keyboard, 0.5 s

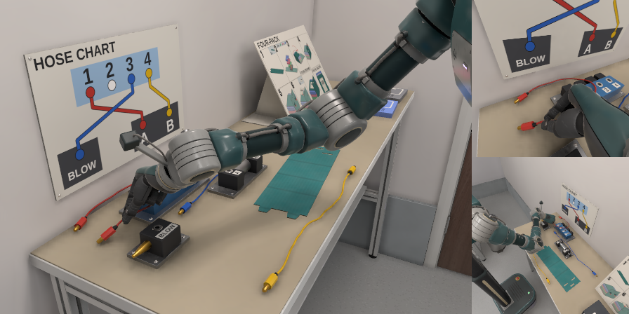R -210 441 677, -52 84 -14, -27 0 96, 0, tips 16 39 126, 16 53 126, 6 45 63, -10 42 56, -22 42 51. Base. Camera 488, 0 43 90, 100 0 0

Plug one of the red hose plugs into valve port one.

> a4 f26 s1 thumb -1 -8 2 index -1 7 2 middle 0 0 2 ring 0 -1 2
